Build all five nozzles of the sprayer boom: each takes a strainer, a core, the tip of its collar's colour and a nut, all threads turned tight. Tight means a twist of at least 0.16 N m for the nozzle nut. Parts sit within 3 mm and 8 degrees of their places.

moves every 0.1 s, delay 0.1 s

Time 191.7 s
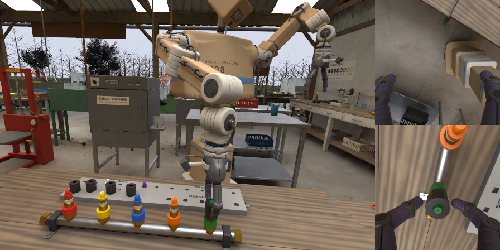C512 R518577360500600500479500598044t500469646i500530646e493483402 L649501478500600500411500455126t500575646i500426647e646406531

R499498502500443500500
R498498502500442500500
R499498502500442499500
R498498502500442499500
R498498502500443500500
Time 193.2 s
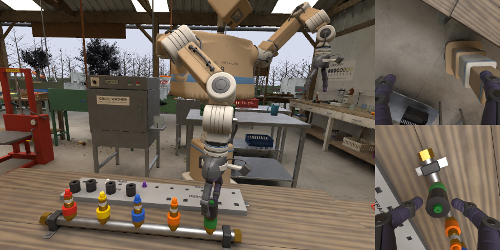C512 R518577361500600500456500410044t500469646i500530646e492473399 L649501478500600500411500455126t500575646i500426647e646406531

Rt500504500i500496500
Rt500504500i500496500
Rt500504500i500496500
Rt500504500i500496500
Rt500504499i500494499
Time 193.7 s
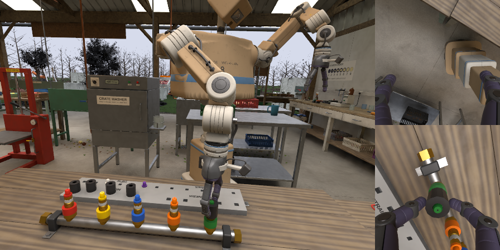C512 R518577361500600500455500410032t500476646i500524646e492473399 L649501478500600500411500455126t500575646i500426647e646406531

Rt500516494i500477491
Rt500526488i500462481
Rt500529486i500459477
R499498501499502500500t500530486i500459477
R499498501499515500500i500459477
R499498501500530500500
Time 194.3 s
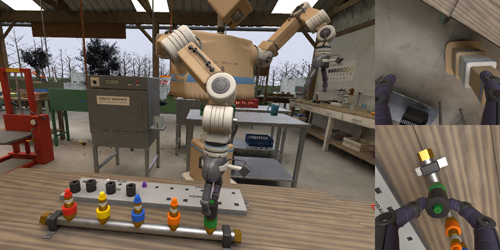C512 R518577361499600500454500411027t500478645i500522646e492473399 L649501478500600500411500455126t500575646i500426647e646406531

R499498501500544499500
R499498501500554500500
R498498501500557500500
R498498501500557500500
R498498501500558500500
